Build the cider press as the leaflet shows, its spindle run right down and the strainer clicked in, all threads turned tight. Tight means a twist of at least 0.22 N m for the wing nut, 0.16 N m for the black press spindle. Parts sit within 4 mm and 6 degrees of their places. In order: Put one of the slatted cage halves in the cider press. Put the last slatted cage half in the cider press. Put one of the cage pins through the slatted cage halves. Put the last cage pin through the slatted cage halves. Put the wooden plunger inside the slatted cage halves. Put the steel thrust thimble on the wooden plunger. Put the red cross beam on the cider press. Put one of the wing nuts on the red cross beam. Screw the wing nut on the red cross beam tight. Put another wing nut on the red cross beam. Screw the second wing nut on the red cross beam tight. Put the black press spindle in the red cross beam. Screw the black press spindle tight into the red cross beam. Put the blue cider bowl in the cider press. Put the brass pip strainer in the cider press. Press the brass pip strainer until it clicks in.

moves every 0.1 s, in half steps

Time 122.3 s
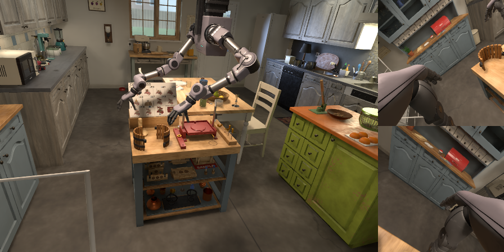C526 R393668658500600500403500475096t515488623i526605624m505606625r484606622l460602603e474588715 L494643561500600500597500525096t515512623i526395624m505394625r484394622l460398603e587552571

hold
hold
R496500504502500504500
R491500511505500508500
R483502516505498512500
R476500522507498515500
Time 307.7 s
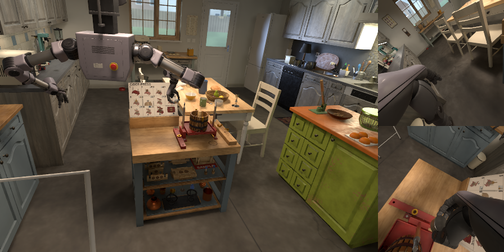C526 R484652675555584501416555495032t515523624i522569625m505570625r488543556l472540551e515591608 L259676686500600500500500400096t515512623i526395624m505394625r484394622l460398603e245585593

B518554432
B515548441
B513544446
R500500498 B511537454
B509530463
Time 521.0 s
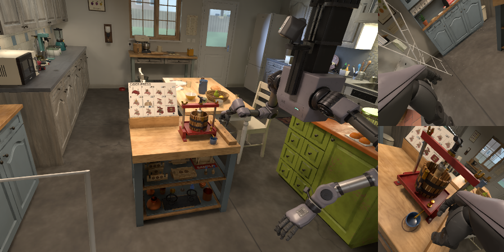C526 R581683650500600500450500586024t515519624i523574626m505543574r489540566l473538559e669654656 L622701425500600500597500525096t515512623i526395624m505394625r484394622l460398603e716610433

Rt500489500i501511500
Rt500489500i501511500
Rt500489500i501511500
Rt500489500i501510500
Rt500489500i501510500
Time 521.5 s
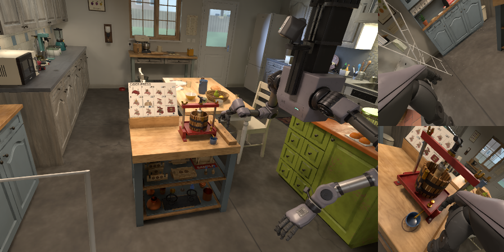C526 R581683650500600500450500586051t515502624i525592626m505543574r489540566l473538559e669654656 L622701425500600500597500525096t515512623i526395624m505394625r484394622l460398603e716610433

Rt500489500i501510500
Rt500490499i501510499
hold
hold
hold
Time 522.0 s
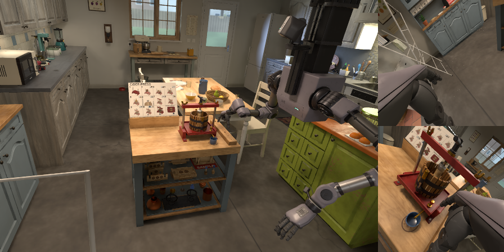C526 R581683650500600500450500586071t515488623i526605625m505543574r489540566l473538559e669654656 L622701425500600500597500525096t515512623i526395624m505394625r484394622l460398603e716610433

hold
hold
hold
hold
hold
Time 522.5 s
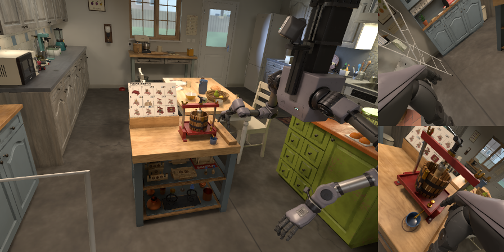C526 R581683650500600500450500586071t515488623i526605625m505543574r489540566l473538559e669654656 L622701425500600500597500525096t515512623i526395624m505394625r484394622l460398603e716610433

done
